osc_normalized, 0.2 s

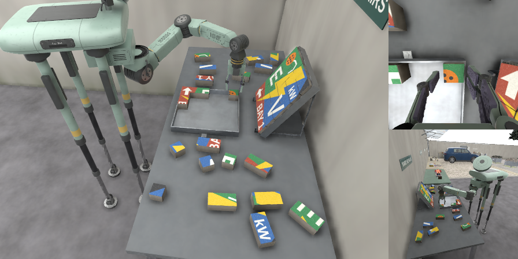R 714 -52 75, 0 0 -100, 96 -27 0, 61. Base. Camera 373 -1123 858, 8 70 -71, 99 -13 -2

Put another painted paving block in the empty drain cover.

[-0.049, 0.188, 0.084, 0.000, -0.001, -0.141, -0.01, 0.000, 0.000, 0.000]
